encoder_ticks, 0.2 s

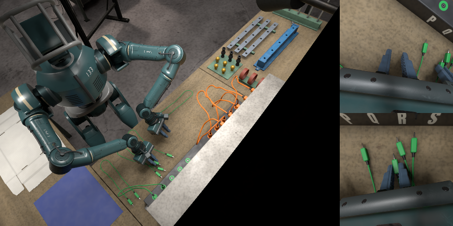R joints 86 5 -120 89 -130 51 -94, 492 56 21, 47 19 -86, 37 -93 0, 11. L joints 98 38 -128 123 -131 74 -55, 432 200 73, 44 22 -87, 46 -89 0, 23. Torso joints 392. Base. Camera 878 -32 1134, -43 26 -86, 65 76 -9
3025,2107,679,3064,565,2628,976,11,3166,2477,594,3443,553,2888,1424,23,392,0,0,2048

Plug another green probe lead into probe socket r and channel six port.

3059,2191,703,3119,634,2541,899,0,3156,2447,607,3428,564,2898,1436,23,392,0,0,2048
